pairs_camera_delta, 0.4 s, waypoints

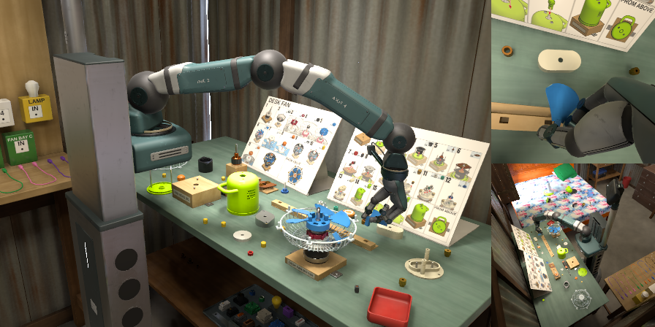R 335 155 1159, -60 77 21, 79 54 28, 0, tips 42 34 123, 20 42 116, 5 40 64. Base. Camera 615, 0 -94 -33

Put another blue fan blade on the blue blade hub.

position x=+4 y=+25 z=+12 rotation rx=-0.1 ry=-10.9 rz=-4.6 thumb thumb_x=-3 thumb_y=+2 thumb_z=+0 index index_x=+0 index_y=-1 index_z=+0 middle middle_x=+0 middle_y=-1 middle_z=+0 | base forward=+0 left=+0 turn_left=+0.0
